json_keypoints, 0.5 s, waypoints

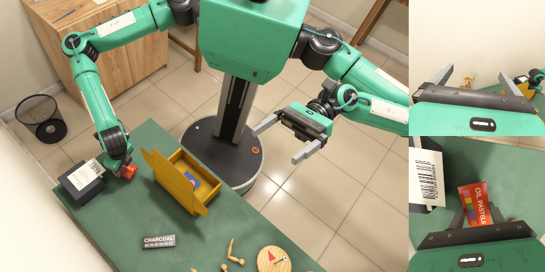R 575 -272 42, 1 -3 -100, -100 5 -1, 56. L 550 195 515, 85 -51 -7, -51 -79 -34, 110. Base. Camera 918 133 1034, -52 -15 -84, -38 92 7
{"right": {"points": [574.0, -268.8, 162.0, 613.2, -274.1, 42.6, 537.6, -270.6, 41.6]}, "left": {"points": [447.4, 257.2, 523.8, 517.1, 143.8, 493.4, 582.9, 247.0, 537.2]}, "base": [0.0, 0.0, 0.000]}

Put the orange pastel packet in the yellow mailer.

{"right": {"points": [471.3, -264.9, 267.7, 519.0, -272.1, 152.0, 452.5, -301.2, 149.2]}, "left": {"points": [446.2, 256.8, 524.3, 515.9, 143.5, 493.9, 581.6, 246.7, 537.8]}}
